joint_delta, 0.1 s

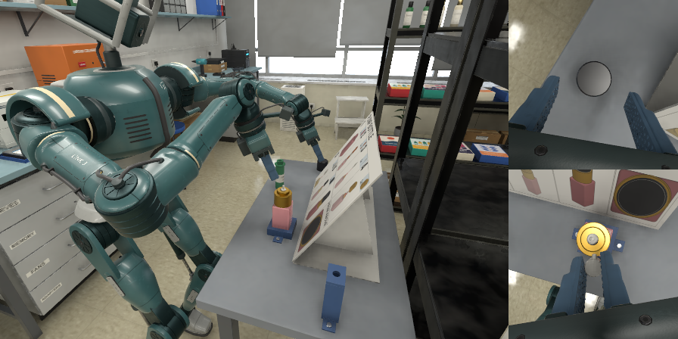R joints 79 18 -67 105 -112 97 49, 459 11 183, 31 19 -93, 51 -86 0, 16. L joints 75 73 -83 104 -117 69 59, 503 417 68, 39 16 -91, 39 -92 1, 69. Torso joints 392. Base. Camera 654 -551 499, -35 81 -46, 92 39 -3

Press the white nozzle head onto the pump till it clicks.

R499489494474492490487484 L500500500499500500500500 B500500500
